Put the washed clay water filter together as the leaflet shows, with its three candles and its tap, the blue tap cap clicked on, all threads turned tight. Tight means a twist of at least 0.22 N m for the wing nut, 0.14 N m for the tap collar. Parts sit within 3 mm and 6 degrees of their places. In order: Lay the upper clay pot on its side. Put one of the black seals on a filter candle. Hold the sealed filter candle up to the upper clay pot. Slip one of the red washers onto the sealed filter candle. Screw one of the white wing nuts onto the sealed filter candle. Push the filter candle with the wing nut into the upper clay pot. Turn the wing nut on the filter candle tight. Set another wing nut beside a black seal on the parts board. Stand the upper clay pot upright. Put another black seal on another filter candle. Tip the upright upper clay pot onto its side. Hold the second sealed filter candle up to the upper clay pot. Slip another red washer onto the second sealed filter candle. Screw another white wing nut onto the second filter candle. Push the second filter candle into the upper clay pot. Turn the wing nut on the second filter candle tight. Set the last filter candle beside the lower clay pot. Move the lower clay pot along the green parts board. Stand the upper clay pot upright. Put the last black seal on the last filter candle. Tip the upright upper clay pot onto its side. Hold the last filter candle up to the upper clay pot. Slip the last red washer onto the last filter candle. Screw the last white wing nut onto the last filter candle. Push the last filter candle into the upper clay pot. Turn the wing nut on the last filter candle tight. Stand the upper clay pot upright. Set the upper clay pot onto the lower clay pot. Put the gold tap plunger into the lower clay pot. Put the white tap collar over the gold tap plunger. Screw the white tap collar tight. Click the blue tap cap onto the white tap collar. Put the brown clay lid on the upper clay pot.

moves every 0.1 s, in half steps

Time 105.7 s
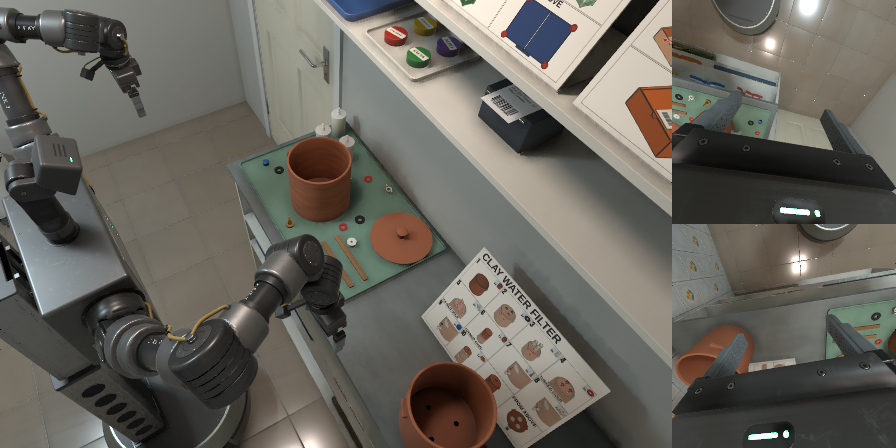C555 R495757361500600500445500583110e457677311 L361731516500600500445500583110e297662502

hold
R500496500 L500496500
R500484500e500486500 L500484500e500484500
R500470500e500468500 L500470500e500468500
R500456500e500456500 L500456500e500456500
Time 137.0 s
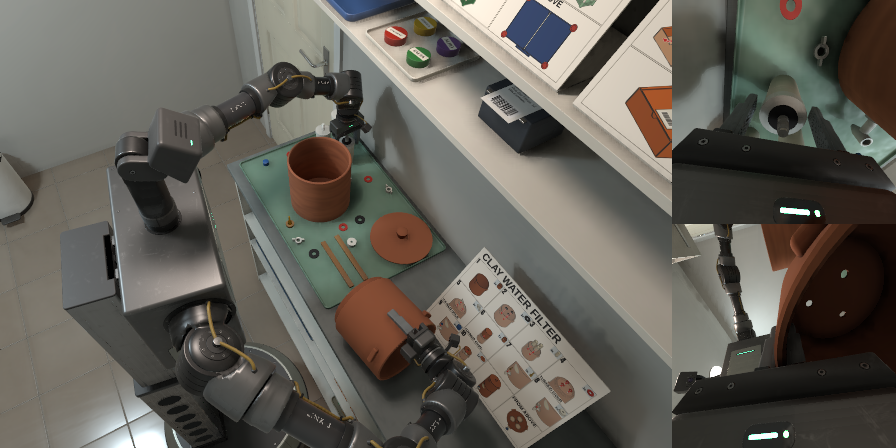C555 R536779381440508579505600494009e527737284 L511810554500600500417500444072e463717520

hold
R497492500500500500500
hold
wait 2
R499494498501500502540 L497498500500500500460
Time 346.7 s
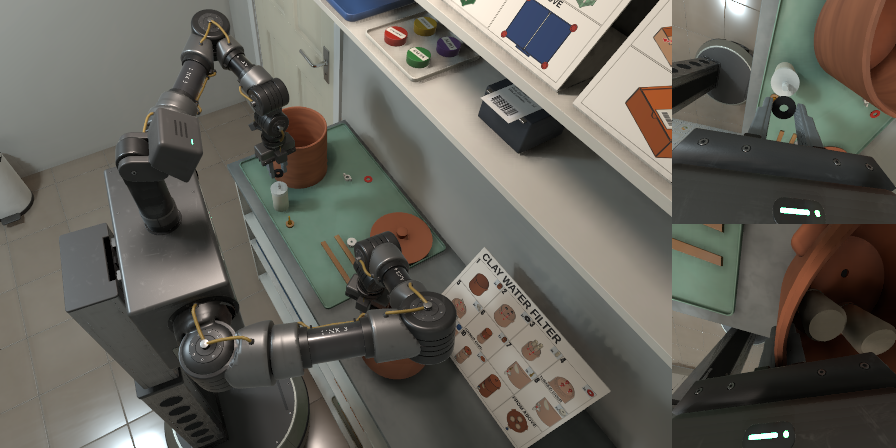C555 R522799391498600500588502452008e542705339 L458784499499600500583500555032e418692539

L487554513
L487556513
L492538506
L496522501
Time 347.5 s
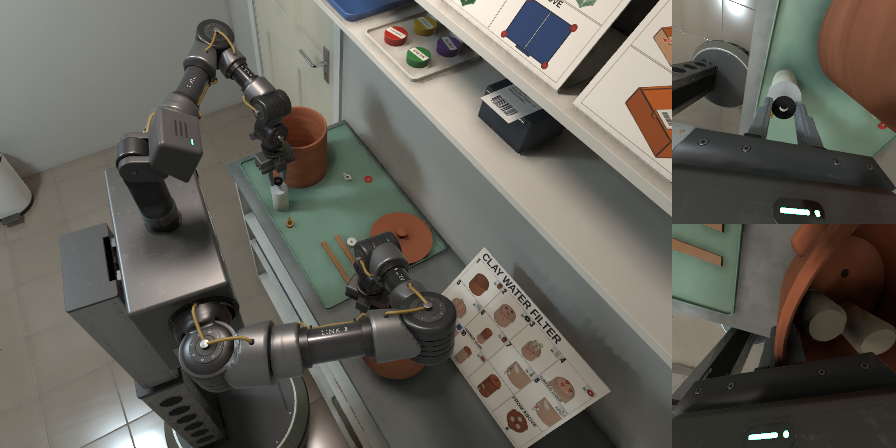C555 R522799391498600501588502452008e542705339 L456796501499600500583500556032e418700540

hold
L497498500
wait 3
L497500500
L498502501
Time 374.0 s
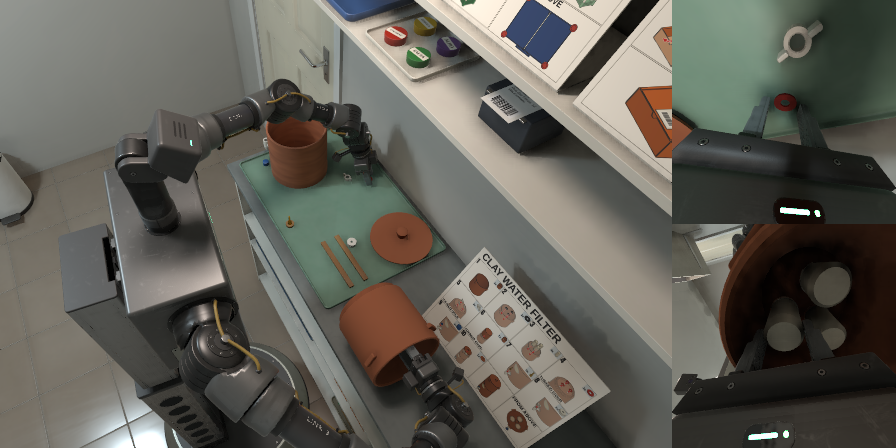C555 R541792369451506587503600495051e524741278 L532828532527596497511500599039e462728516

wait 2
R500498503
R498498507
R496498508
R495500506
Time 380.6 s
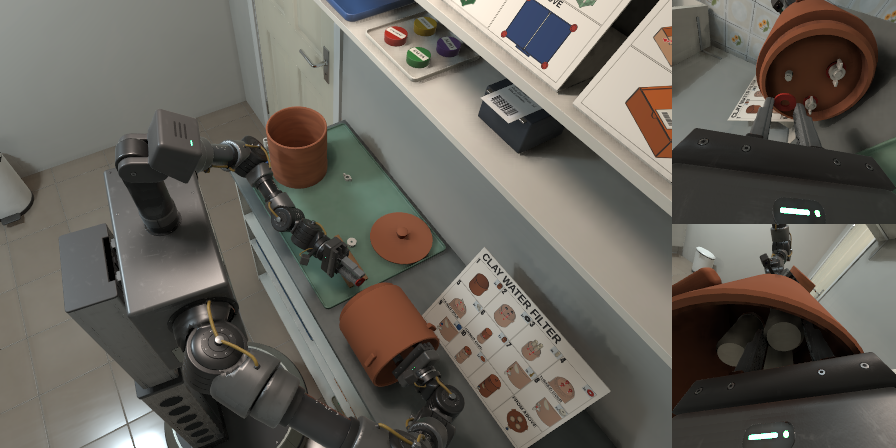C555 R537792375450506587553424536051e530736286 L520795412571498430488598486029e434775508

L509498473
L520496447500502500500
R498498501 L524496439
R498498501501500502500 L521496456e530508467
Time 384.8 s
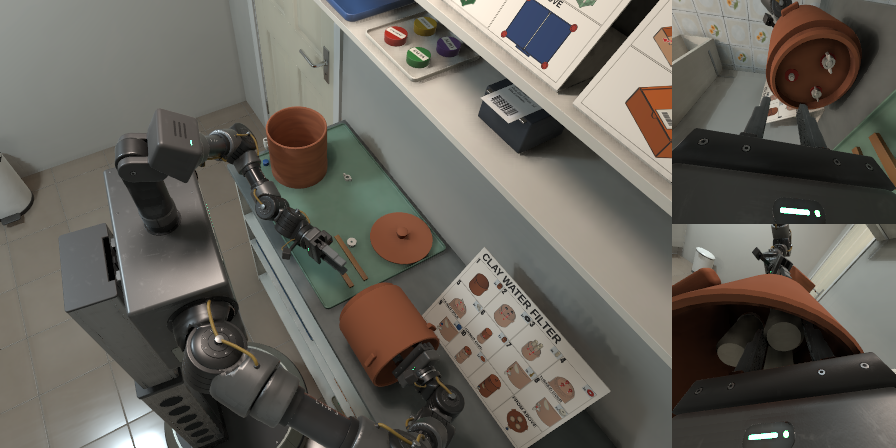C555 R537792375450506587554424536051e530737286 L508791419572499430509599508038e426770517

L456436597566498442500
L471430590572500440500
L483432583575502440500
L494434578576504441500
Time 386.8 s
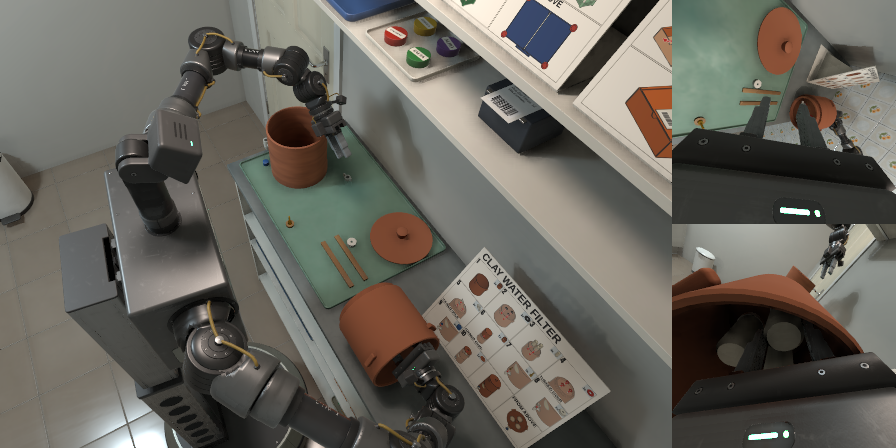C555 R537792375450506587554424536051e530737286 L509764499544576452540435435038e414706541

L510546575564568488500e568456480
L510554575561572494500e579462475
L510558575559574498500e579466472
L509568574554578501500e589476465
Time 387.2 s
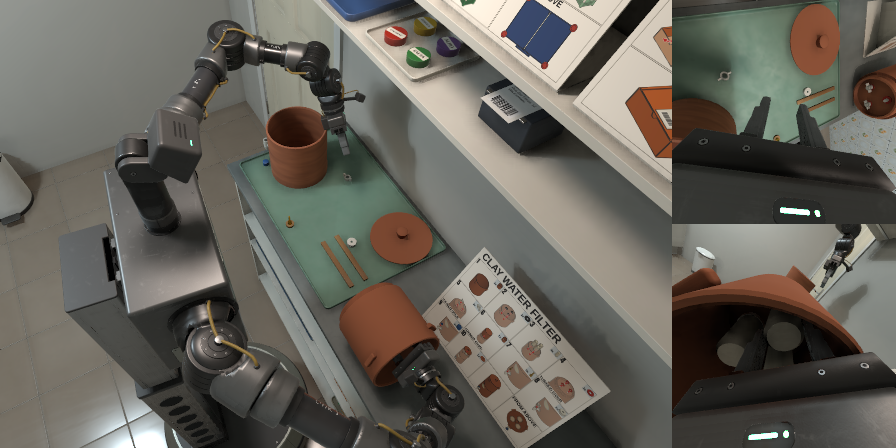C555 R537792375450506587554424536051e530736286 L510774515527591468496468405038e428698537

L508576572552580505500e588482460
L508588572550582509500
L508596570547582512500e598524450
L507610558538580514500e589556455
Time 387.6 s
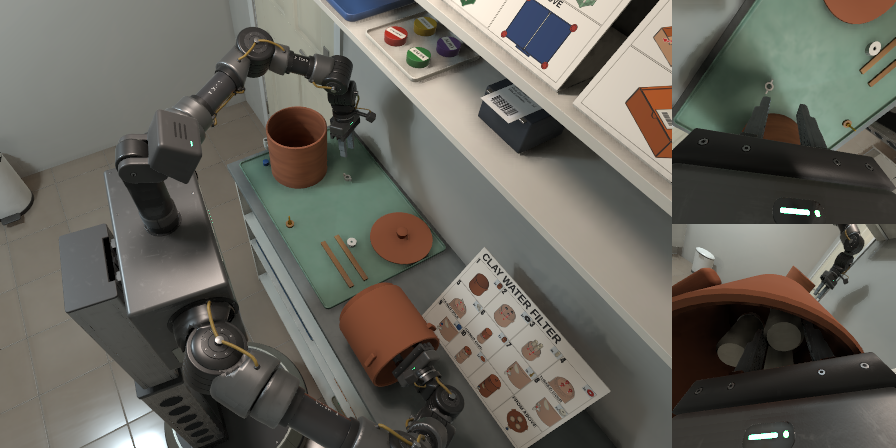C555 R537792375451506587554424536051e530737286 L512791529508599490445496417038e447698528

L504622545531576514500e577578456
L501604527520552510500e551570468
L500576510e527554482
L500542500e509532495
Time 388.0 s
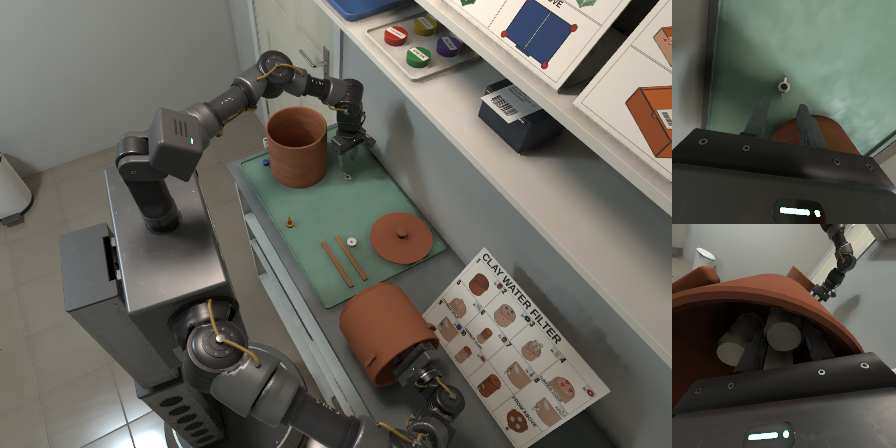C555 R538792376450506587554424536051e530736286 L512809533500600499423500436038e458711522

L499528498
L499514498
L500506500
hold
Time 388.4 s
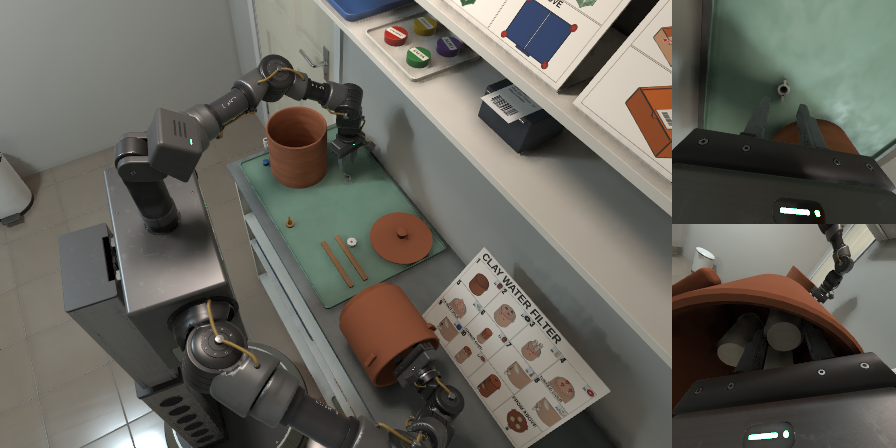C555 R537792375450506587554424536051e530736286 L512812533500600500423500436038e458713522

hold
hold
L502528499500492500493
L503554498500484500500
L502568499501486502500
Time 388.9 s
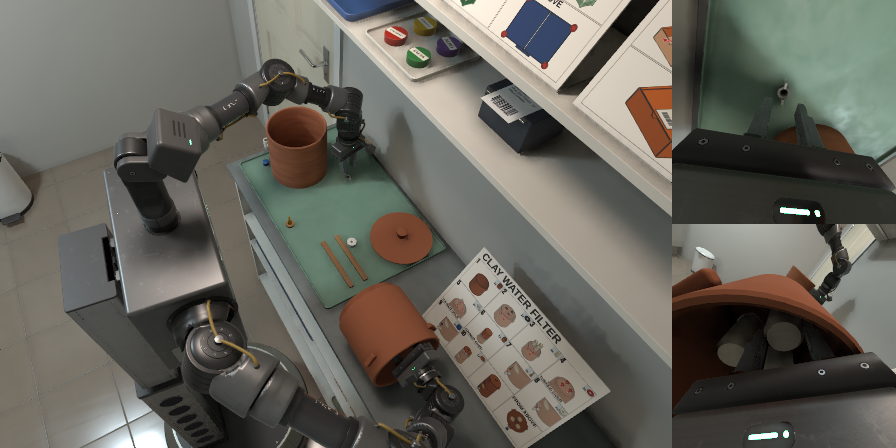C555 R537792375451506587554424536051e530736286 L512817533500600500427500432031e459717520

L502562499
L500548500500498500500
L499534498
L500518500
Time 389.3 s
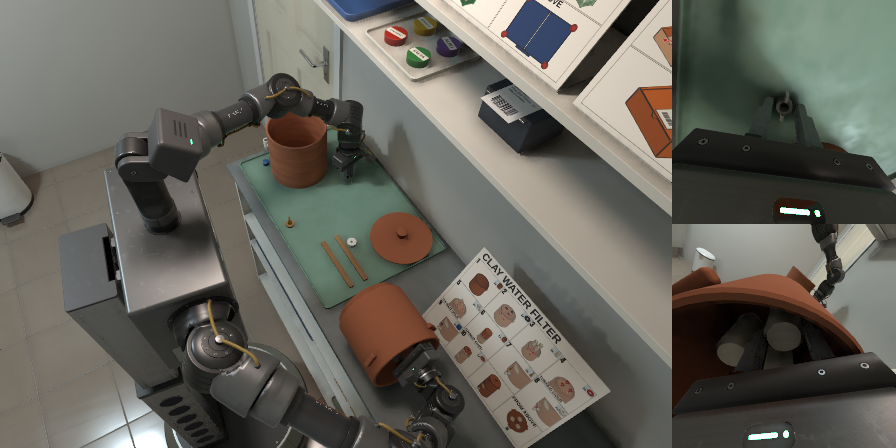C555 R537792375450506587554424536051e530736286 L513827533500600500429500430031e462725517

hold
hold
hold
L498498501500500500469
hold
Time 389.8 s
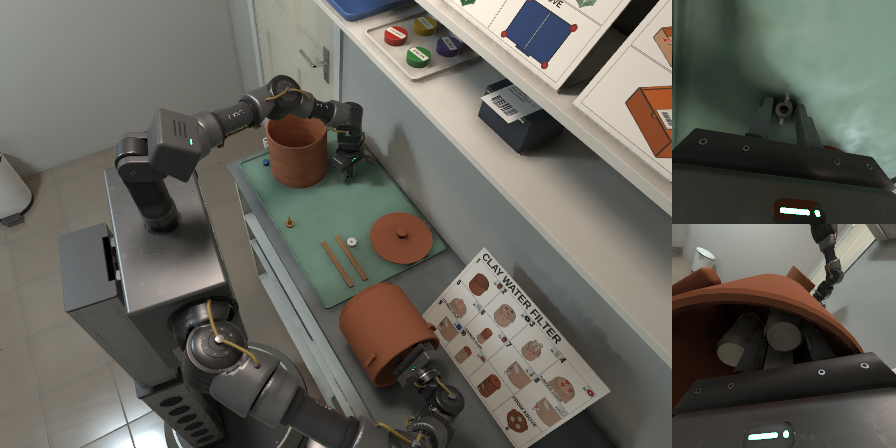C555 R537792375450506587554424536051e530736286 L513828533500600500429500430031e462726517

hold
L500500500
hold
hold
L500484500500496500500
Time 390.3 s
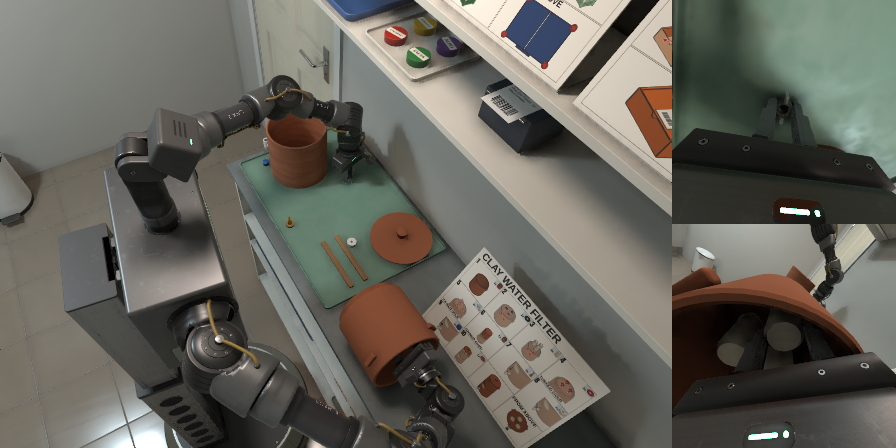C555 R537792375450506587554424536051e530736286 L513828533500600500429500430021e462726517

L499456498500492500500
L499430488498470497500
L498420471495440494500
L497422454490416493500
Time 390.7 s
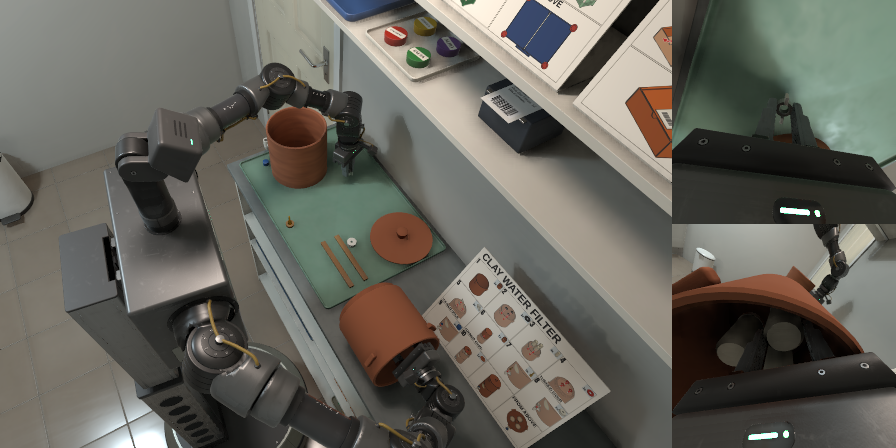C555 R538792375450506587554424536051e530737286 L513816530502600499445500416021e457718522

L496430442484410492500
L496438435481410492500
L495446431478414494500
L493450425474414495500
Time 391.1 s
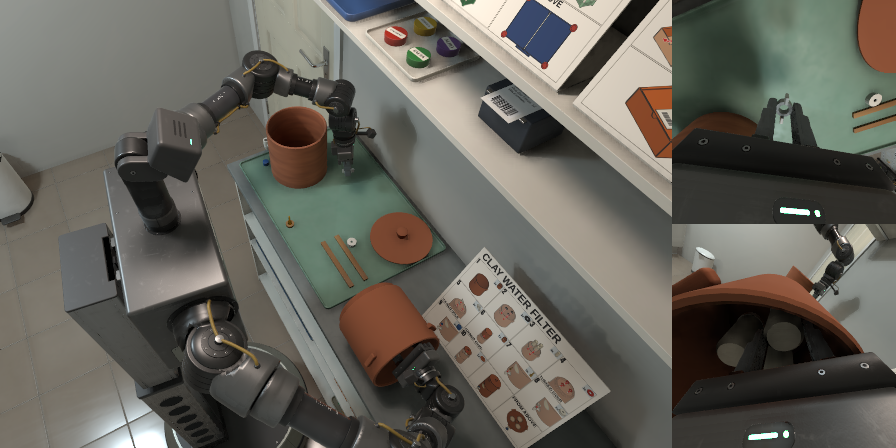C555 R537792375451506587554424536051e530736286 L512804518511599491503491400021e447716529

L493452422469414496500
L491456419465414497500
L491462419460416500500e457512520
L491466416455416504500
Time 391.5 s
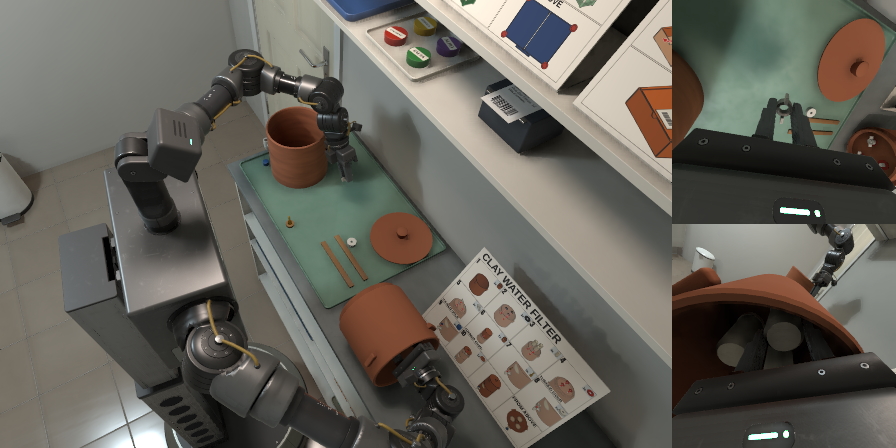C555 R537792375450506587554424536051e530737286 L511795504521596481552472419021e438718534

L491470413452418509500
L492474410449420512500
L490478412444424515500
L490482412439426519500
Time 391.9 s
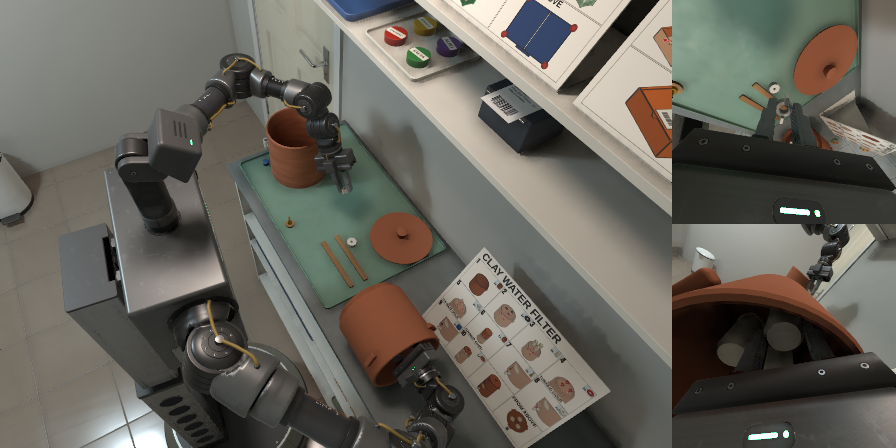C555 R537792375450506587554424536051e530737286 L510789485533587463588458480021e431723536

L491484413437428523500
L491490413434432528500e474540502
L491494413432434532500
L492498418431440535500
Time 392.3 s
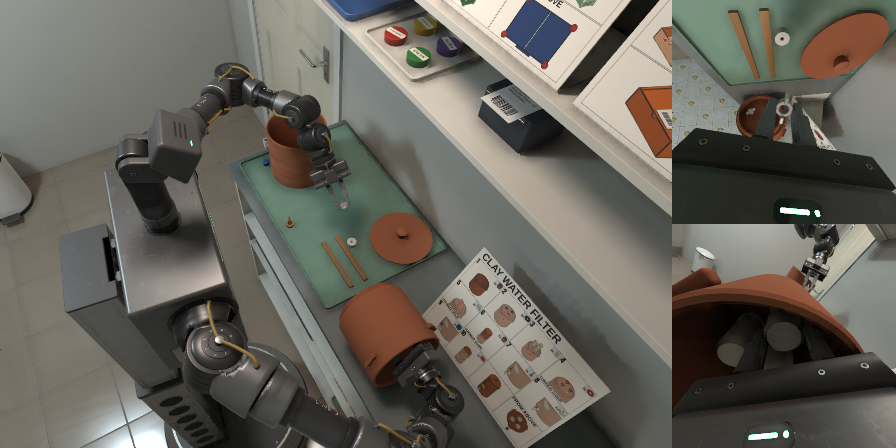C555 R537792375451506587554424536051e530737286 L508786467541573445590479539021e426731536

L495500418429444539500
L496506420427450543500
L497510421426456545500
L500512424424460549500
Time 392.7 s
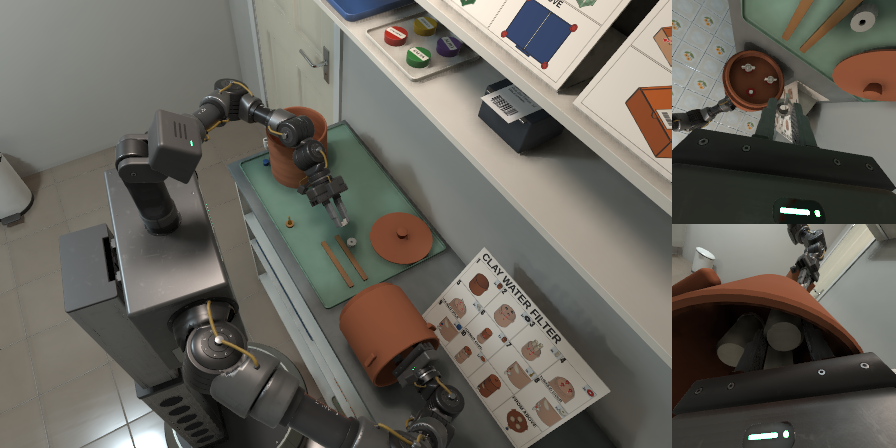C555 R537792375450506587554424536051e530737286 L508787451546554429568530567021e423744533

L502514428423462551500
L505518428426468555500
L508522428424474556500e497580454
L512524430424480556500e501580446
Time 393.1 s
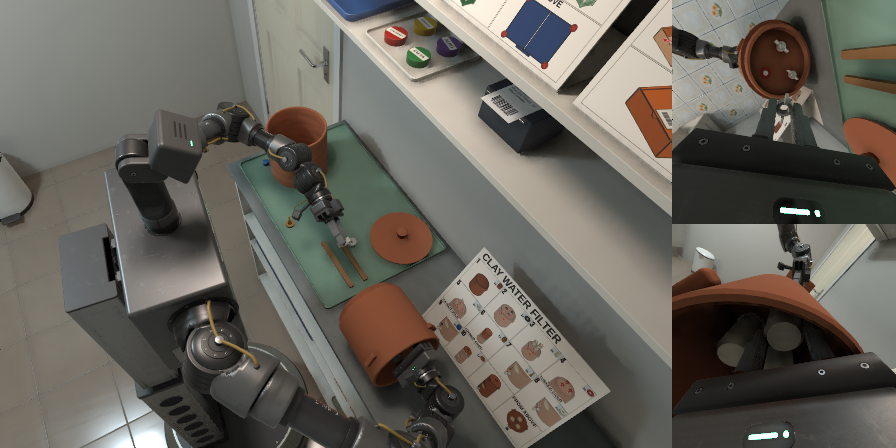C555 R537792375451506587554424536051e530737286 L509790437548530417533581548021e422760526

L515528431424484559500e503588435
L524526426423490557500e510592421
L532520420421494555500
L534514423437498543500
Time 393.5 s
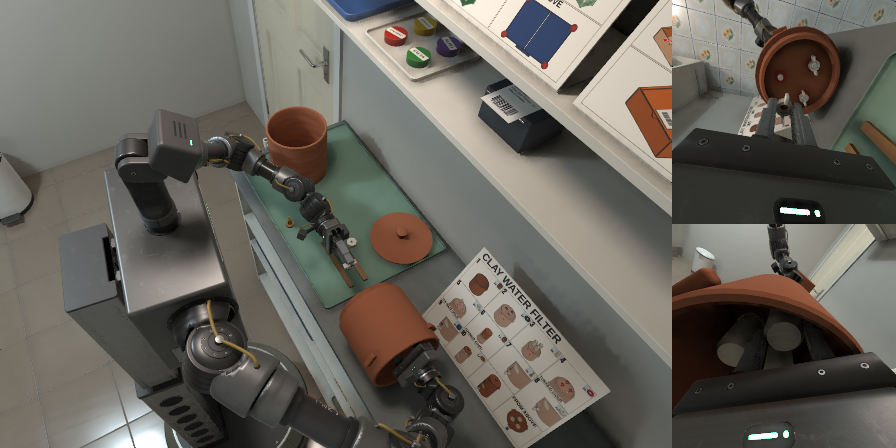C555 R537792375451506587554424536051e530737286 L514795422548501412494600498021e424777511

L529506440467498523500
L521498461
L513496477
L506498488
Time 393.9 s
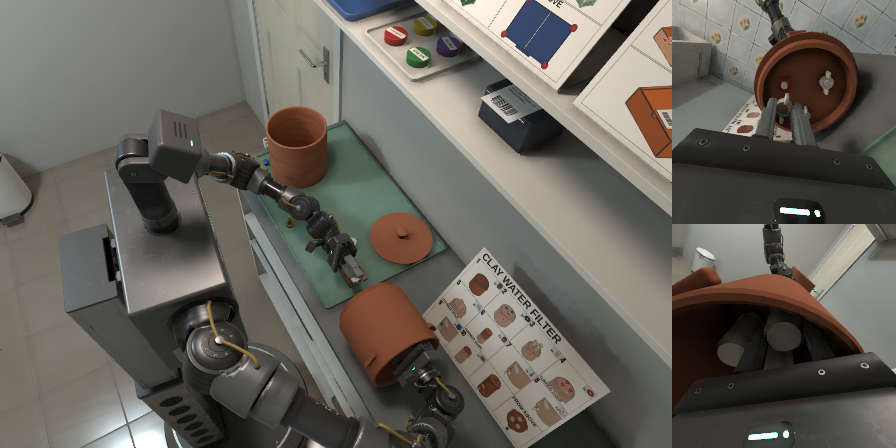C555 R537792375450506587554424536051e530737286 L519796413549493413484597483021e428784501

hold
hold
hold
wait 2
L509494473500502500500
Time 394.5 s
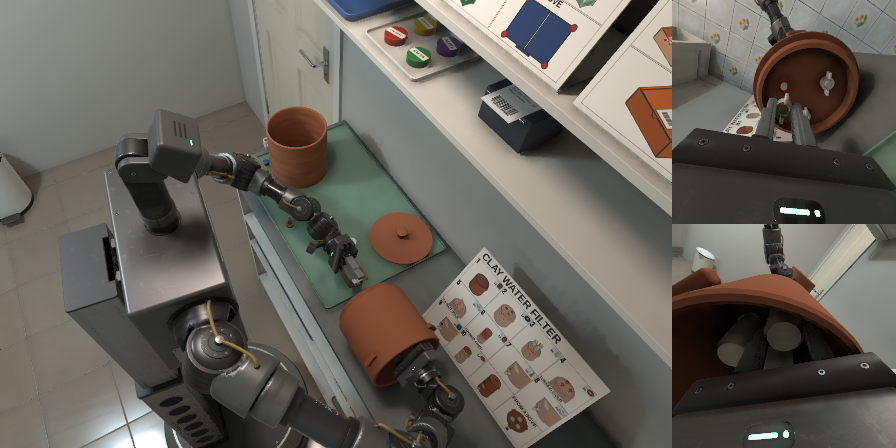C555 R537792375450506587554424536051e530737286 L519796412549493413484597484021e429784501

L519490445
L521490439
L519496455
L511498479
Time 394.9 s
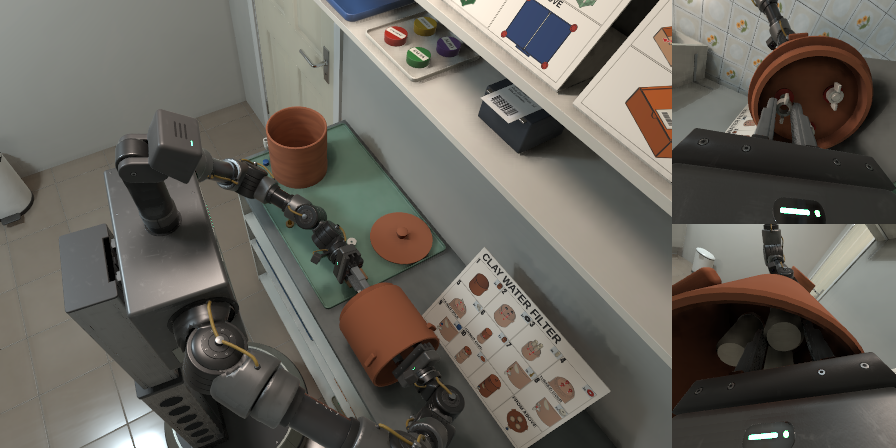C555 R537792375450506587554424536051e530737286 L523794402548493413484597484021e435786494

L502498493
hold
hold
hold
hold
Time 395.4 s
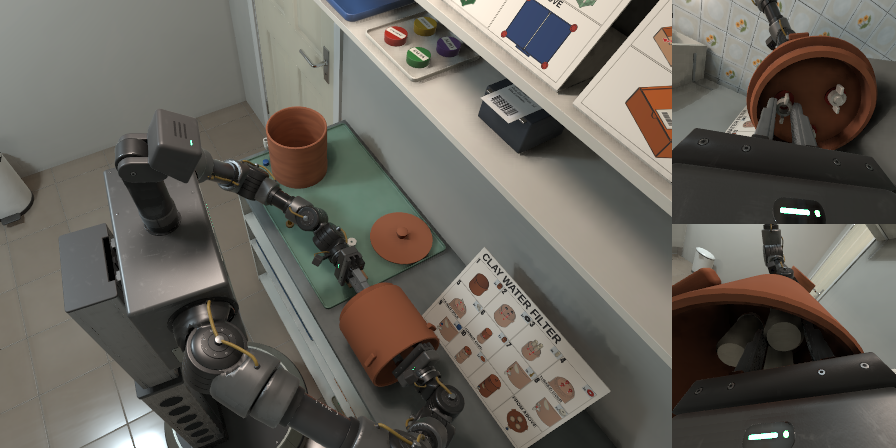C555 R537792375450506587554424536051e530737286 L524794401548493413484597484021e435786493

L502498496
hold
L504498495
L502500496
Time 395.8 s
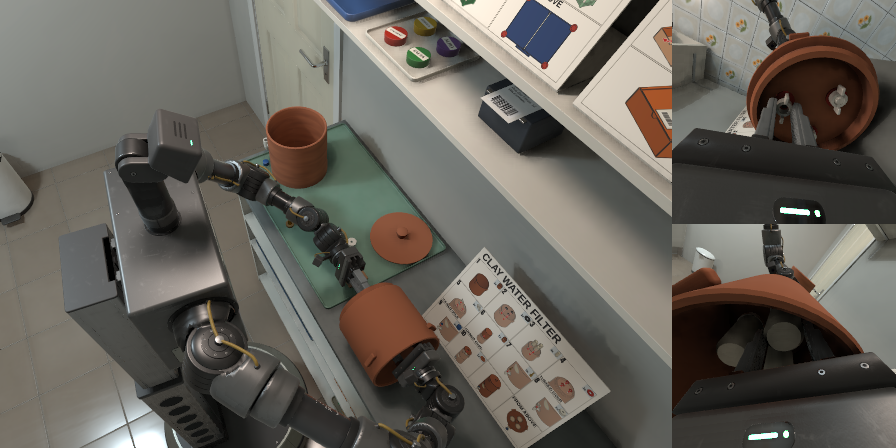C555 R537792375450506587554424536051e530737286 L524794400548493413484597484021e436786493

L502500496
L502500496
L502500493e507496500
L504498492
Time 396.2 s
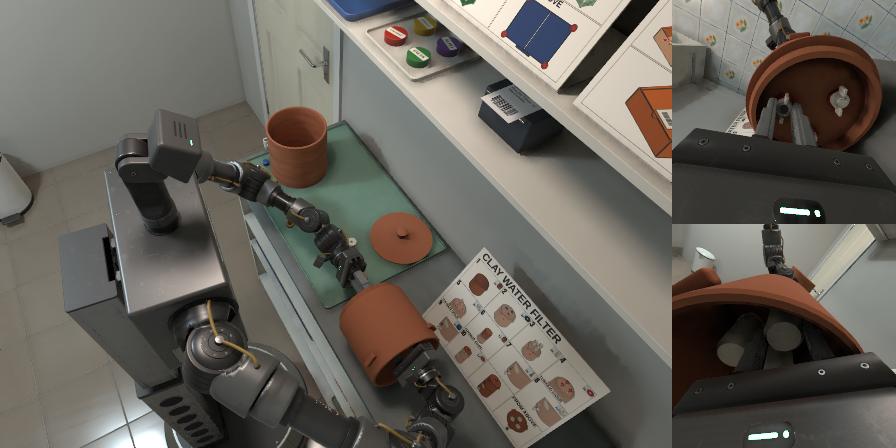C555 R537792375450506587554424536051e530737286 L525794399548493413484597484021e437786492

L504498492
L502500493
L502498496
R498498501 L498500501
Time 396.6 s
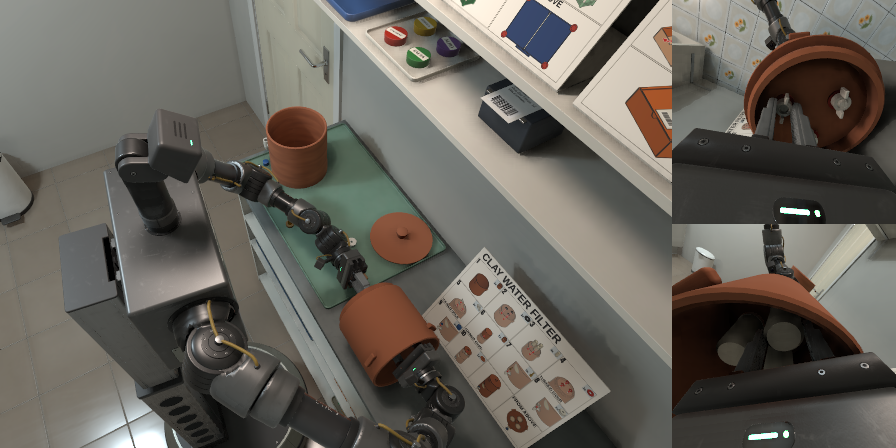C555 R538792375451506587554424536051e530737286 L525794398548493413484597484021e438786492

hold
hold
hold
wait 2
R500498500486502528500 L500498500513498475500
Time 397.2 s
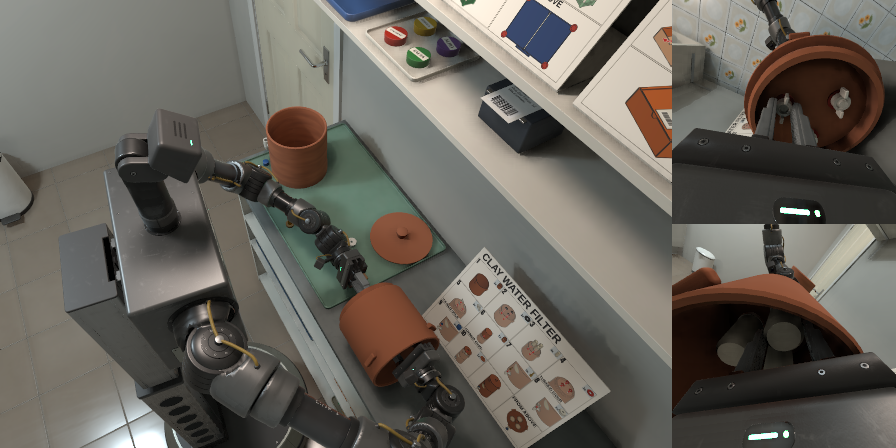C555 R538792375450506587554424536051e530736286 L525794398548493413484597484021e438786492

R500498500470504559500 L500498500527496446500
R498498501456506584500 L500498500540494424500
R498500501449508595500 L500498500546494412500
R497500500447508601500 L500498500549494407500e520476520
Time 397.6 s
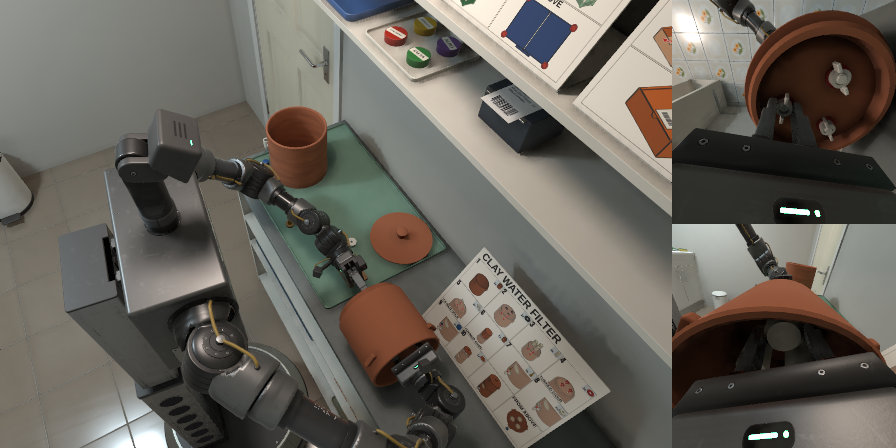C555 R538792376450506587582472549051e528738284 L525794398548493413530595509021e439784494

R499498498447508601500 L499498498549494407500
R500498500445506603500 L499496498551492405500
R500498500445506603500 L499498498550492404500
R500500500444506601500 L500498500551494405500e520476513
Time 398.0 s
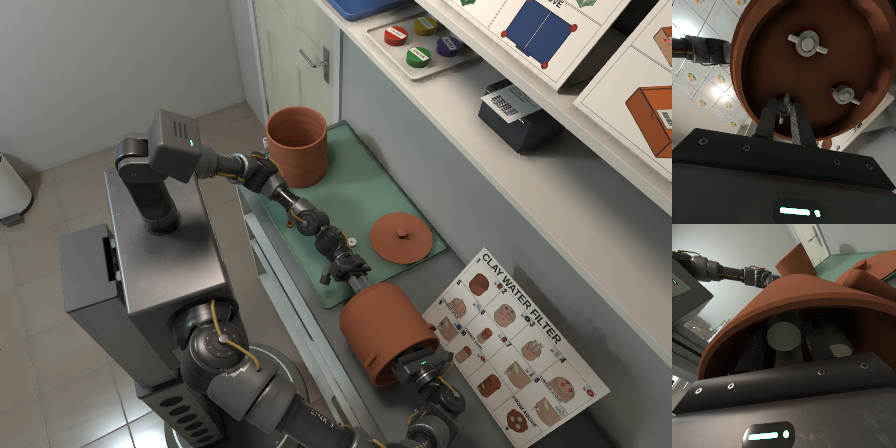C555 R538792375451506587577550540051e526740281 L525794398549493413578549540021e443780497

R498500501444506601500 L500498500551494405500
R498500501445506603500 L497498500549494407500
R498500501444506604500 L497498500550494404500e523476510
R500500500444506601500 L499498498551494405500
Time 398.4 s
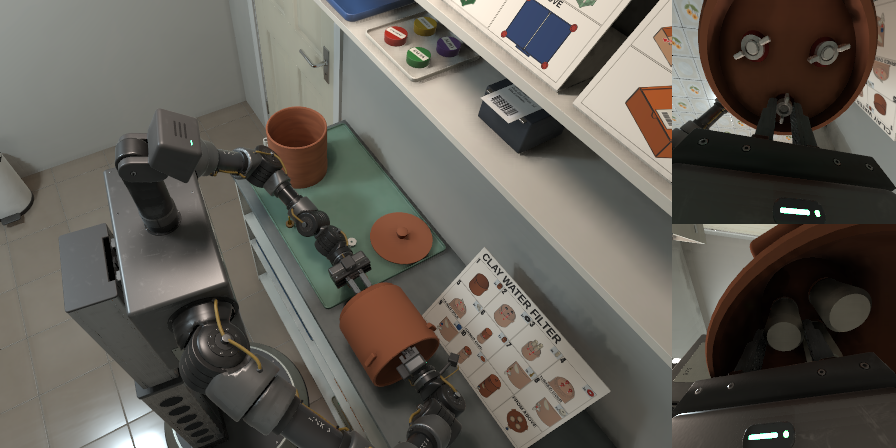C555 R538792376451506587523597506051e524743280 L525794398549493413584477549021e447775499

R500500500444506601500 L499498498551494405500
R499500498444506604500 L499498498551494405500
R499500498444506604500 L499500498550494404500e522478503
R500500500442506602500 L500500500550494404500
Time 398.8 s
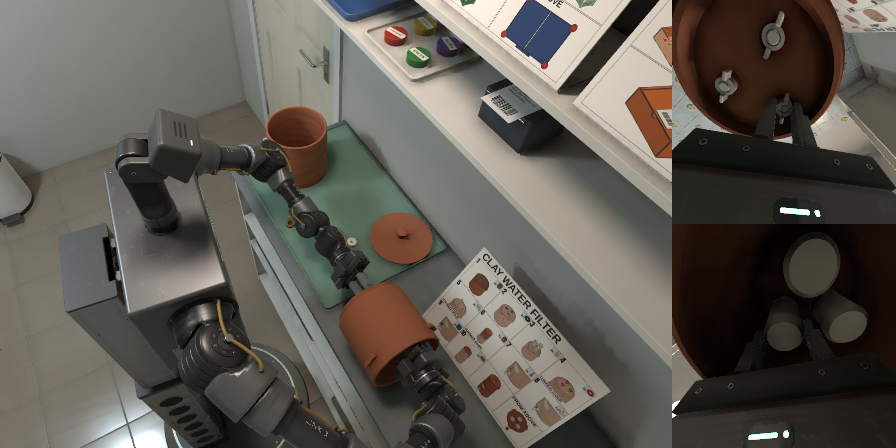C555 R538792375451506587454583469051e523746280 L525794397549493413546417532021e451771500

R498500501442506602500 L500500500550494404500
R497500500444506601500 L500500500549494407500
R497500500444506601500 L499500498549492407500e523478500
R497498500445506603500 L500498500549492407500
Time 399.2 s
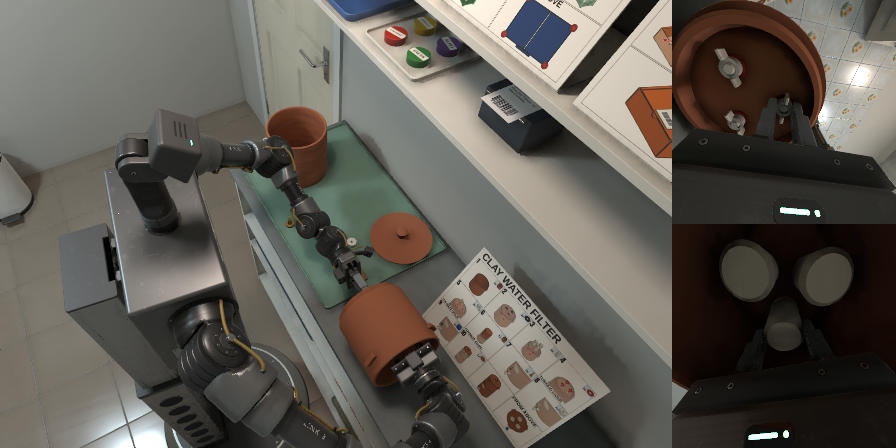C555 R538792375451507587415517450051e521749280 L525794397548493413483401498021e455767500

R497498500445506603500e498512507 L500498500550492404500
R497498500445506603500 L500498500548494405500
R497498500445506603500 L500498500548494405500
R497498500447506601500 L500500500548494405500e523480490
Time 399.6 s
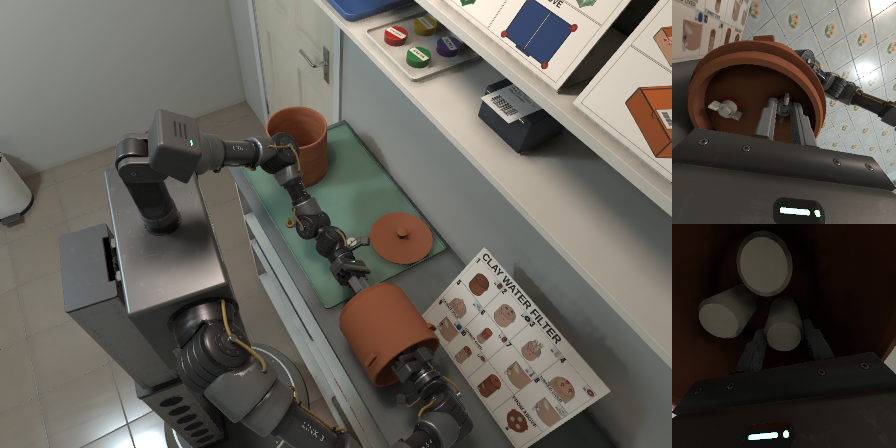C555 R538792375451507587428440464051e520752281 L525794397548494413429438465021e460762500

R497500500445506603500 L500500500550494404500
R500498500446506604500 L500500500550494404500
R498498501446506604500 L501500502550494404500
R498498501445506603500 L501498502548494405500
